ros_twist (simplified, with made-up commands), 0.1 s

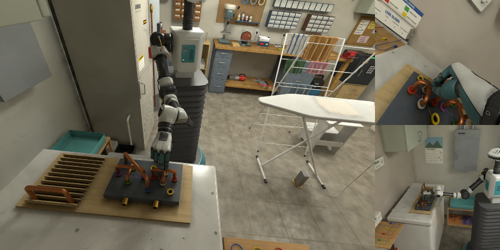R 725 -215 125, 37 -10 -92, 89 -24 38, 0, tips 15 41 124, 24 52 126, 6 55 126, -10 41 66, -21 39 60. Base. Camera 1182 -259 695, -77 21 -61, 20 98 8

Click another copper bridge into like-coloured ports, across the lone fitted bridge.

twist: {linear: {x: -0.001, y: 0.000, z: -0.025}, angular: {x: 0.00, y: 0.00, z: 0.00}}
gripper: {position: 0.001}
thumb: {thumb_x: 0.000, thumb_y: 0.000, thumb_z: 0.000}
index: {index_x: 0.000, index_y: 0.000, index_z: 0.000}
middle: {middle_x: 0.000, middle_y: 0.000, middle_z: 0.000}
ring: {ring_x: 0.000, ring_y: 0.000, ring_z: 0.000}
little: {little_x: 0.002, little_y: -0.004, little_z: -0.014}
cmd_vel: {linear: {x: 0.000, y: 0.000}, angular: {z: 0.00}}
